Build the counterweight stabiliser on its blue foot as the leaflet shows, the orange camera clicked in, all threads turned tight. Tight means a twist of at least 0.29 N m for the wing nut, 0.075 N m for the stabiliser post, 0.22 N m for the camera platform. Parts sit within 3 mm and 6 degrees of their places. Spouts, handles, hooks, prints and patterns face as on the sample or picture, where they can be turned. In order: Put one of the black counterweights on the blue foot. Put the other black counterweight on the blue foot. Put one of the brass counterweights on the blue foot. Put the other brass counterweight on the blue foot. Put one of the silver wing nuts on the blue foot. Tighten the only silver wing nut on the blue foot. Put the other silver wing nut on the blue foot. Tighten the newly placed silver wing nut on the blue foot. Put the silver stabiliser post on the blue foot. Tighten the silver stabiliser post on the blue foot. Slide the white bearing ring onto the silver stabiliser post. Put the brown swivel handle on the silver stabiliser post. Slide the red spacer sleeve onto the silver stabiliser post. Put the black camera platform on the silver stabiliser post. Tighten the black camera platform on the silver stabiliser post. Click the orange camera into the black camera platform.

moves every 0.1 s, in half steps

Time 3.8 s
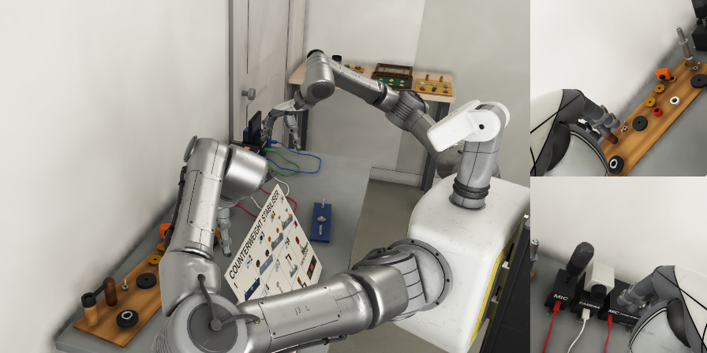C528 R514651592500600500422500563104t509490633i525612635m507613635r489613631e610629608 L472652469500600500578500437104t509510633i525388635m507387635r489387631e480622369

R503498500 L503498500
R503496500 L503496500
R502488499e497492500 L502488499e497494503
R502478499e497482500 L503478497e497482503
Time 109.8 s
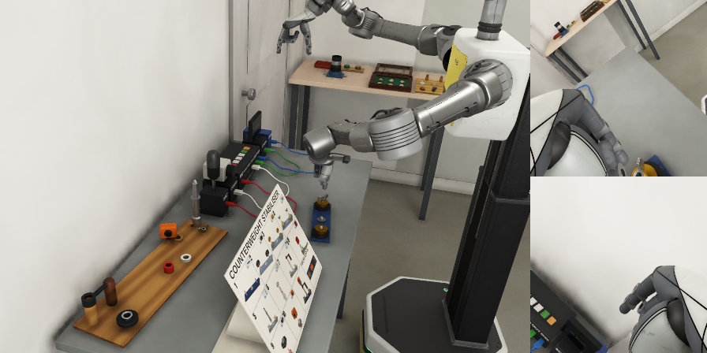C528 R526609693500600500400500508060t510498634i517601636m507548580r489544571e600596757 L552695605500600501475501403000t522453589i518442634m506453582r489457571e575607509

R503532455500464500500t502509500i500491500 L502470498506466499500i500503499e520484474
R506536450500462500500t502509500i500491500 L501472492508462499500t500499499e526490472
R510538448500462500500t502509500i500490500 L498478488508462501500e531502469
R513540443498462500500t502510500i500490500 L497482482508464501500
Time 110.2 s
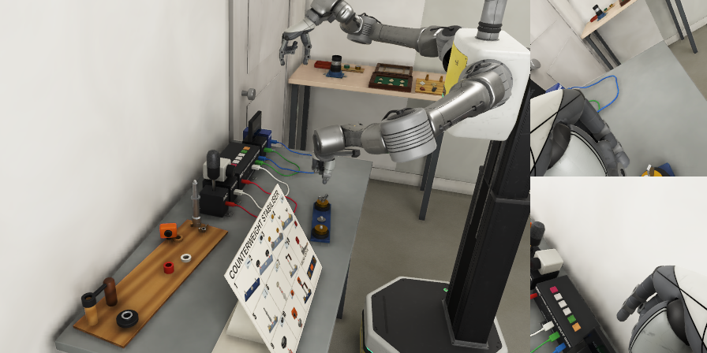C528 R527616683500600501402500482042t512510634i517588636m507548580r489544571e598601755 L551690603500600505501505400000t522453587i518445633m506453580r489457571e581605502

R515542441498462500500t502509500i500490500 L496486478508464501500
R517544441498462500500t502509500i500495500 L496490476508464501500
R519544440500462500500t500499500i500496499 L496494474509464503500
R521546440500462500500t500512498i501484496m500500498r500500498 L495500470507464503500
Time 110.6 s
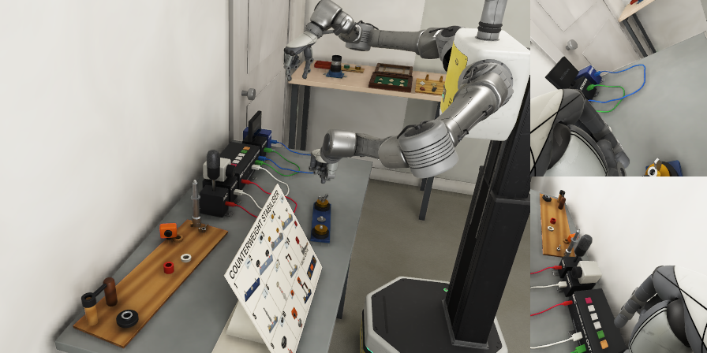C528 R530626670500600501411500455028t513519634i517579636m507547580r489544571e596608752 L549688599498599511527511404000t522453587i518445633m506453580r489457571e591610494

R522546438498462500500t500499500i500499500m500499500r500499500 L495504468507462503500
R524548437498462500500t500502500 L495506468507462505500
R526550437498462500500t500499501m500500501r500500501 L495510468507464505500
R528552437500462500500 L497514468507464505500
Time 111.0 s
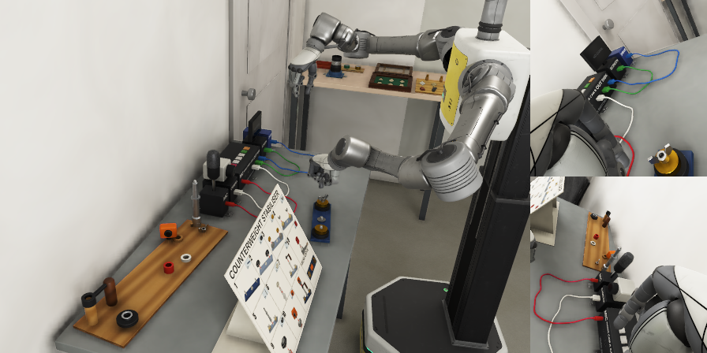C528 R534636657500600500426500432024t514522634i517577636m507547580r489543571e593615747 L548689592492599514551516415000t522453587i518445633m506453580r489457571e603620488

R528554437500462500500i499501500 L499518468507462505500
R528554437500462500500 L501520467505462505500
R527554439498462500500 L501524469503464508500
R527556439498462498500 L503528471503464508500
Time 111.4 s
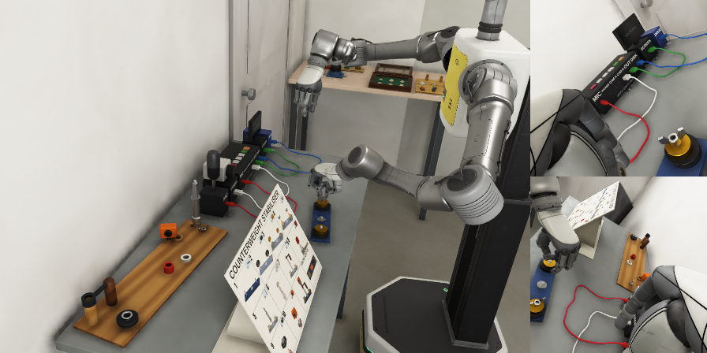C528 R539648643500600501448500415024t514523634i516578636m507547580r489543571e590622740 L547693585485598515571521433000t522453587i518445633m506453580r489457571e617633486

R529558439498462498500 L506530475505462507500
R529558441500462500500 L508532476503462508500e562578518
R527562441500462500500 L511536478503462508500
R525562443498462500500 L513538482501464508500
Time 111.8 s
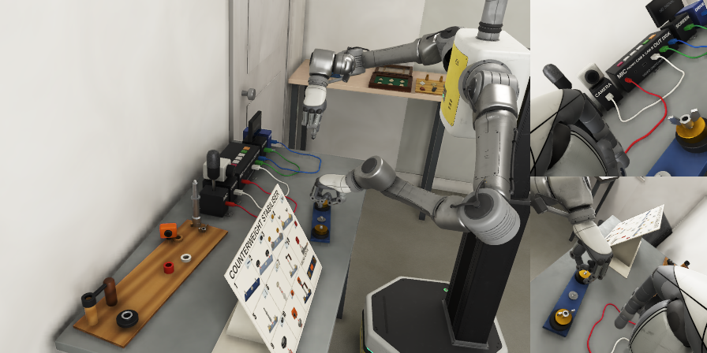C528 R545661630501600501474501404024t514523634i516578636m507547580r489543571e587629731 L548700579477596513585527455000t522453587i518445633m506453580r489457571e631648489

R525562443498462500500 L516540483501464506500
R524562446498462500500 L516538487501466506500
R520564448500462502500 L517532493501472506500
R519566452500462502500 L514524498499480504500
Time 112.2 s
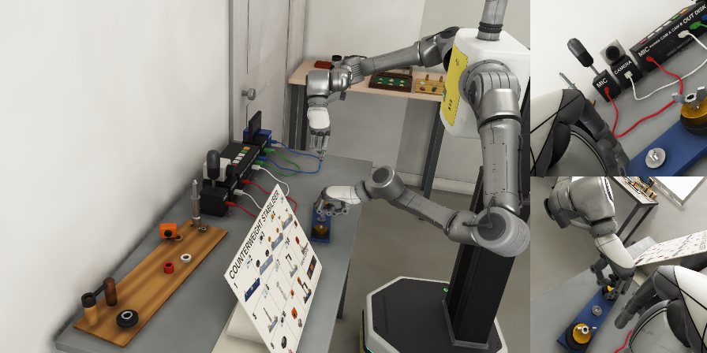C528 R549674618500600500501500400024t514523634i516578636m507547580r489543571e584634721 L550707576470595508592531476000t522453587i518445633m506453580r489457571e644663497

R517568453500462500500 L508514501498488502500
R513568455498462500500 L504506501
R512566460498464500500
R509560466500468500500
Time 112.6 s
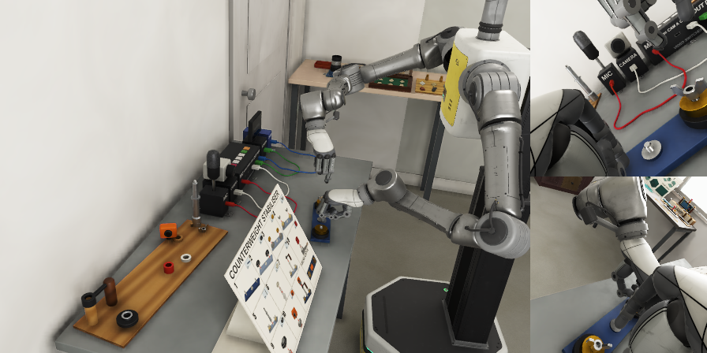C528 R551689608501600500529500404024t514523634i516578636m507547580r489543571e582639709 L551709575469595506593532481000t522453587i518445633m506453580r489457571e647667500

R508550474500474500500
R505536483500480502500
R505522491498488502500
hold
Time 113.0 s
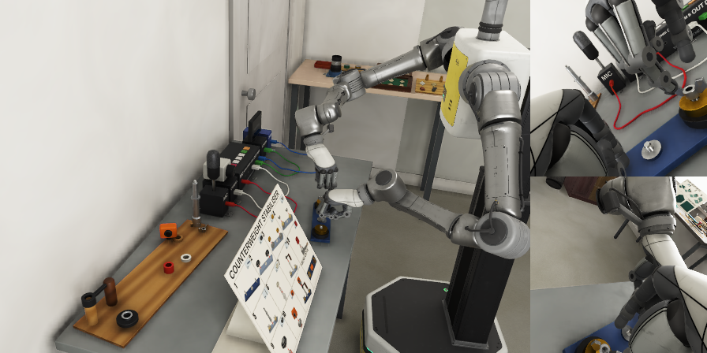C528 R552698604500600500543500410024t514523634i516578636m507547580r489543571e582641701 L551709575469595506593532481000t522453587i518445633m506453580r489457571e647667500

R502500500500498500500
hold
hold
hold
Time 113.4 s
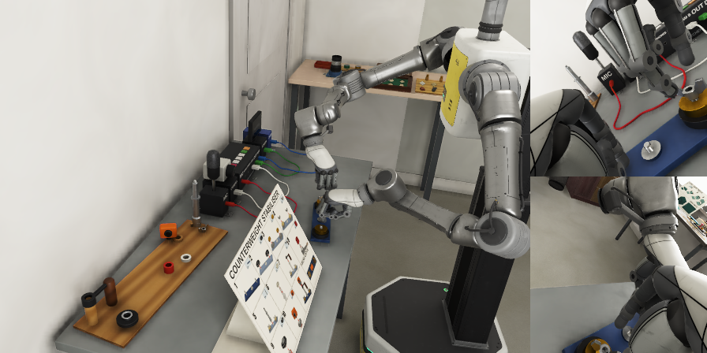C528 R552698604500600500544500410024t514523634i516578636m507547580r489543571e581641700 L551709575469595506593532481000t522453587i518445633m506453580r489457571e647667500

hold
R503496504 L500498502
hold
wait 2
R502498502 L502500502
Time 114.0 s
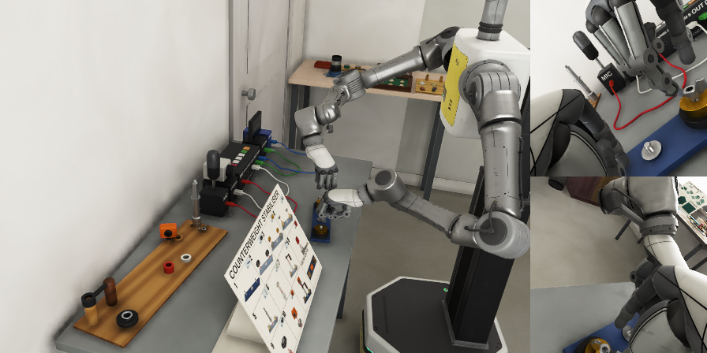C528 R552698604500600500544500410024t514523634i516578636m507547580r489543571e581641700 L551709575469595506593532481000t522453587i518445633m506453580r489457571e647667500

L504506499
L506516499
L504522499
L504526499
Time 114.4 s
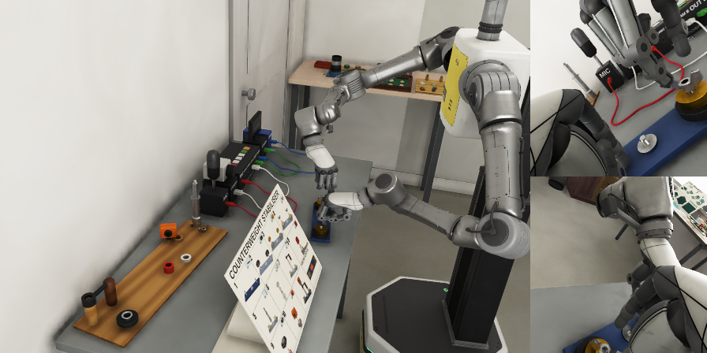C528 R552698604500600500544500410024t514523634i516578636m507547580r489543571e581641700 L551713575469595506593532481000t522453587i518445633m506453580r489457571e648668501

L506522499
L510526498
L510528498500500498500i500502499
L510526498
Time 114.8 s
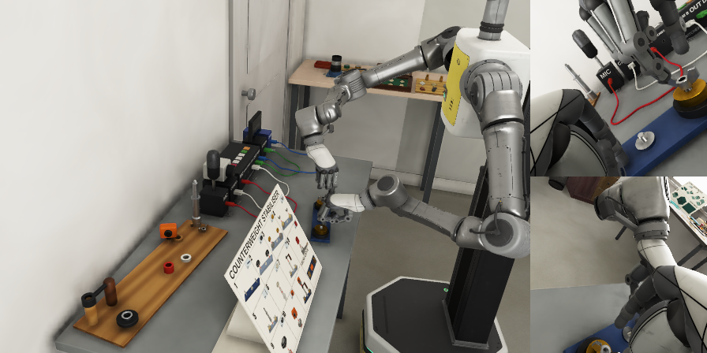C528 R553698604500600500544500410024t514523634i516578636m507547580r489543571e582641700 L552713575467594507592534481000t522453587i518442634m506453580r489457571e651668501

Li500505498
Li501508497
Li501511496
Li502514495
R499502504 Li502516494
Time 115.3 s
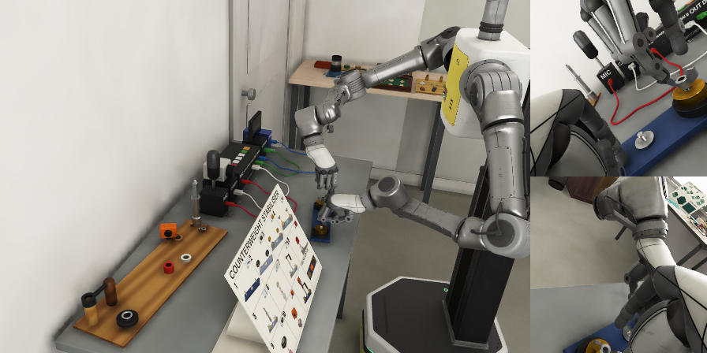C528 R552698604500600500544500410024t514523634i516578636m507547580r489543571e581641700 L552713575466594508592535481000t522453587i518441634m506453580r489457571e651669501

R492512511 L506526499i503517494
R488520516
R494522511
R499518504
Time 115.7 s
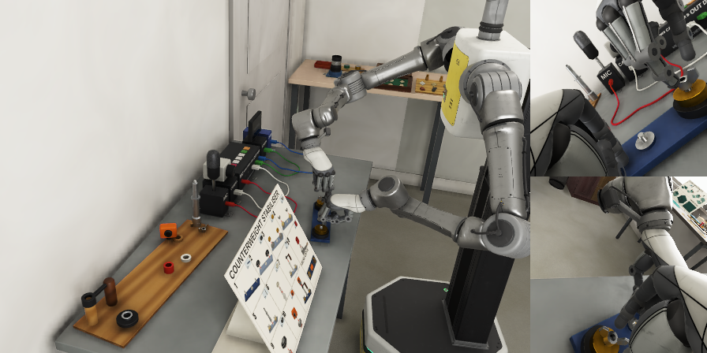C528 R551702606500600500544500410024t514523634i516578636m507547580r489543571e582643701 L552713575466594508592535481000t522453587i518442634m506453580r489457571e651669501

L508526499
R502500500498500502500 L508524499
R502498500
hold
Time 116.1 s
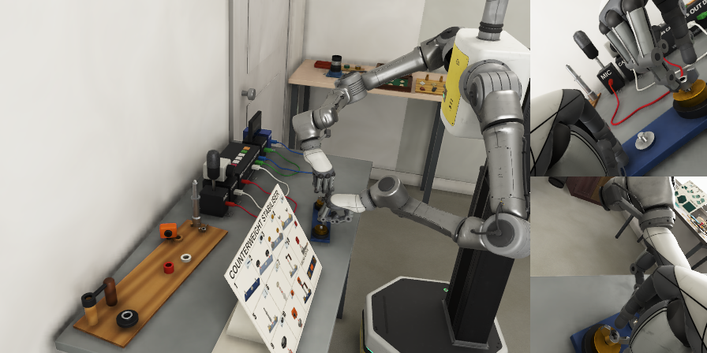C528 R551703606499600500544500410024t514523634i516578636m507547580r489543571e583644701 L552713575466594508592535481000t522453587i518442634m506453580r489457571e651669501

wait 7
R500500500
hold
R502498500
R502498500
R500498500
R491500497
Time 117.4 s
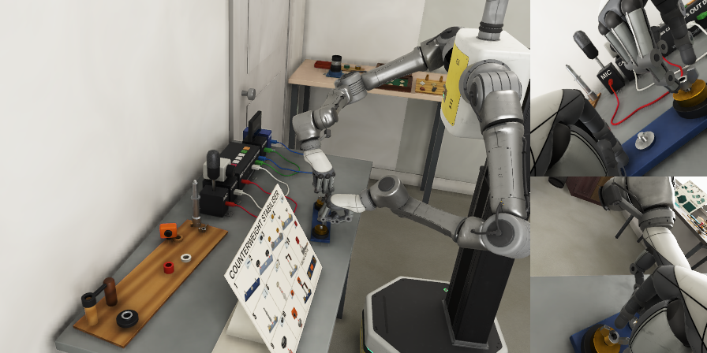C528 R551703606499600500544500410024t514523634i516578636m507547580r489543571e583644700 L552713575466594508592535481000t522453587i518442634m506453580r489457571e651669501

R481500495
R476498500
R475498508
R479498518
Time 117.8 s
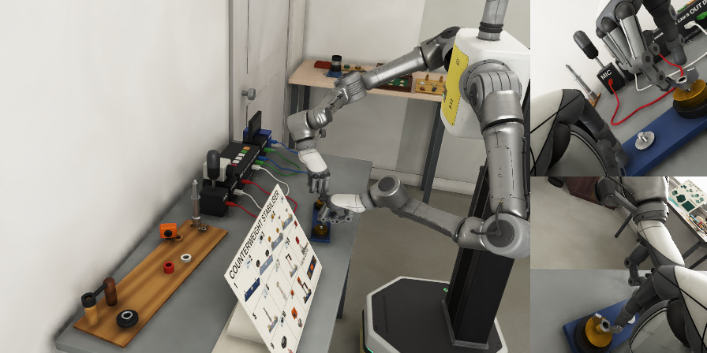C528 R546703606500600500544500410024t514523634i516578636m507547580r489543571e582642698 L552713575466594508592535481000t522453587i518442634m506453580r489457571e651669501

R486500525
R493500530i500497500
R503500530i500496499
R512500526i501495499
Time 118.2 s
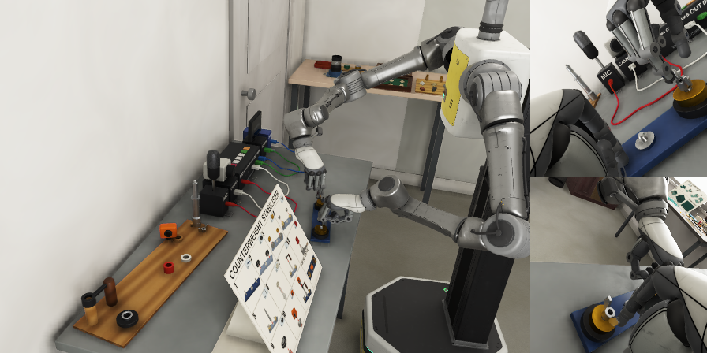C528 R544703611499600499544500410025t514523634i515582636m507547580r489543571e582642701 L552713575466594508592535481000t522453587i518442634m506453580r489457571e651669501

R520500523i501494499e504500528
R525500516i501494499e504498524
R530500507
R532500497i501497500
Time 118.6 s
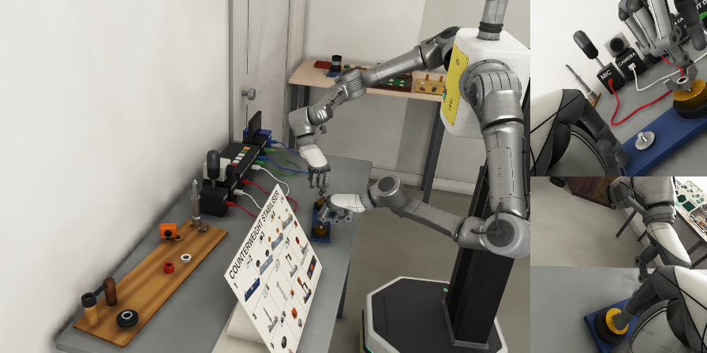C528 R548703614499600500543500410022t514523634i516575634m507547580r489543571e583642707 L552713575466594508592535481000t522453587i518442634m506453580r489457571e652669501

R530500487
R523500478i500502501
R514502473i500504501
R505502471i500506501
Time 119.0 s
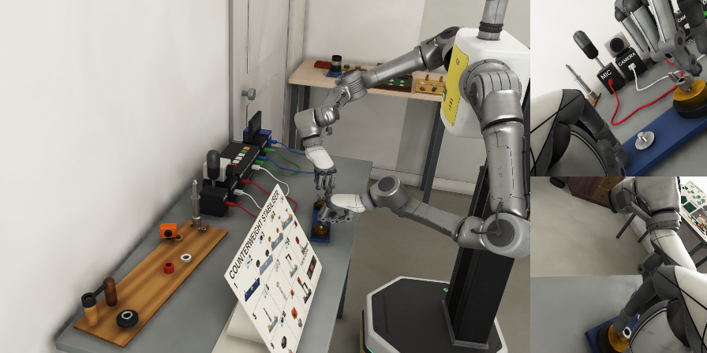C528 R553703611499600499544500410020t514523634i517572635m507547580r489543571e584644706 L552713575466594507592535481000t522453587i518442634m506453580r489457571e651669501

R496500472i500507501
R486500476i499508501
R479500481i499507501
R474498490i498506501
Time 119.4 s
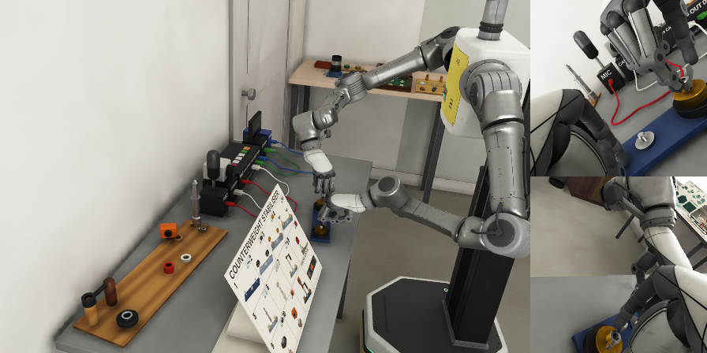C528 R550703606500600500544500410024t514523634i517579636m507547580r489543571e583643700 L552713575466594507592535481000t522453587i518442634m506453580r489457571e651669501

R471498499
R473498508
R478500516i499498499
R486500525i500496499
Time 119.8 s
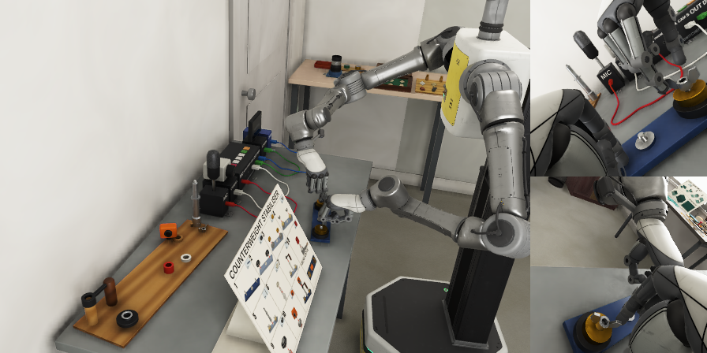C528 R545703607500600499544500410026t514523634i516584636m507547580r489543571e581642698 L552713575466594508592535481000t522453587i518442634m506453580r489457571e651669501

R493500530i500495499
R503500530i500494499
R510500527i500493499
R509498517i501492499
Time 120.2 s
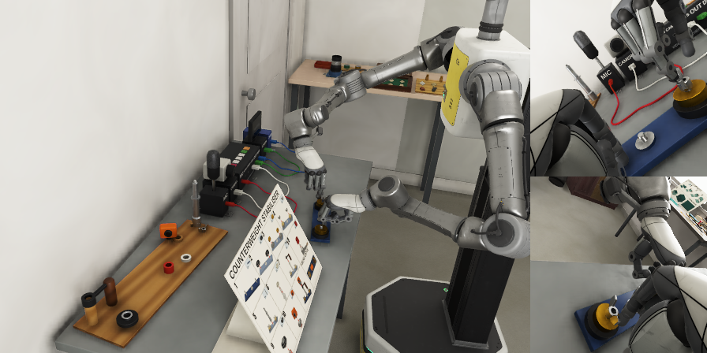C528 R545703612499600499544500410025t514523634i515582635m507547580r489543571e582642703 L552713575466594508592535481000t522453587i518442634m506453580r489457571e651669501

hold
R502500502i502494500
Ri501495500
Ri501496500
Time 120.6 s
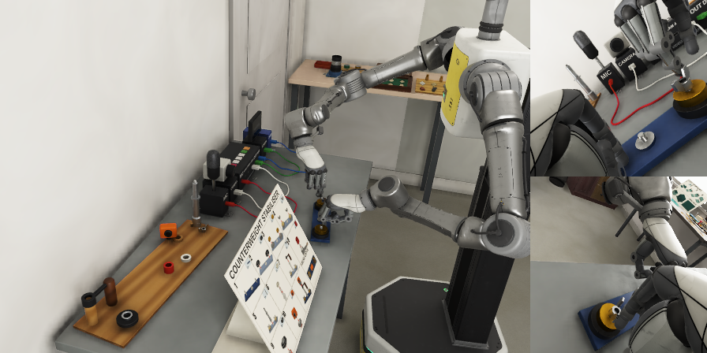C528 R545703613499600500543500410022t514523634i516576635m507547580r489543571e583642703 L552713575466594508592535481000t522453587i518442634m506453580r489457571e651669501

R505498503
R513498506
R522500509i501500500
R527500506i500501500
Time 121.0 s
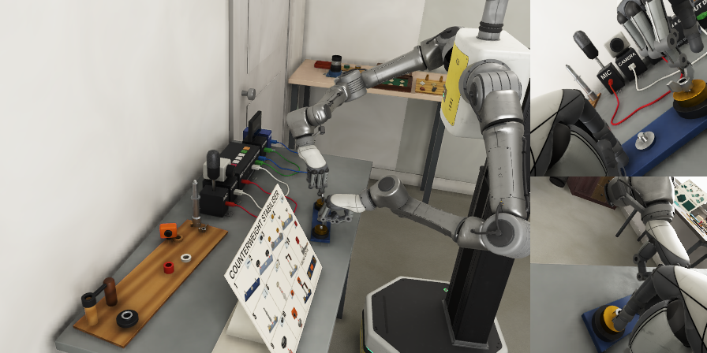C528 R547703614499600500543500410022t514523634i517575635m507547580r489543571e583643705 L552713575466594508592535481000t522453587i518442634m506453580r489457571e651669501

R530500499i500502500
R527500490
R521500480i500503501
R514500473i500504501
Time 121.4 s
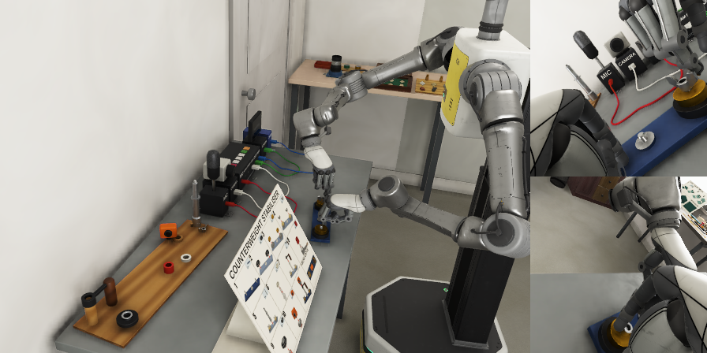C528 R552703612499600500543500410021t514523634i517574635m507547580r489543571e584644707 L552713575466594507592535481000t522453587i518442634m506453580r489457571e652669501

R505500471i500506501
R496500472
R488500474i499507501
R479500481
